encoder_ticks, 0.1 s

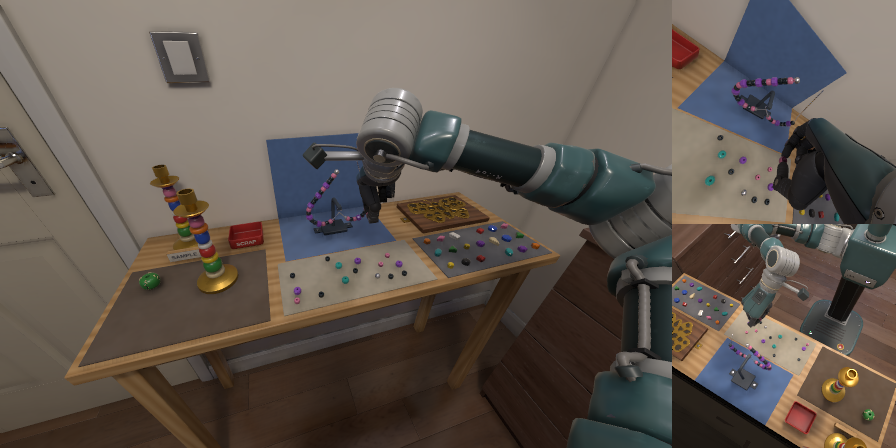R joints 120 57 -96 112 -104 94 -116, 521 -227 134, -4 -11 -99, 97 -26 -1, 1, tips 17 35 106, 19 57 108, 6 45 64, -10 41 58, -22 41 52. Torso joints 443. Base. Head -18 33. Camera 137 -31 401, 79 -25 -55, -30 -95 0
3417,2698,955,3325,868,3117,728,1,17,35,106,19,57,108,6,45,64,-10,41,58,-22,41,52,443,0,0,2048,1847,2428

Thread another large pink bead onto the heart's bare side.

3466,2669,970,3243,920,3122,581,0,18,38,105,20,53,106,6,45,64,-10,43,57,-21,41,52,444,0,0,2048,1847,2428
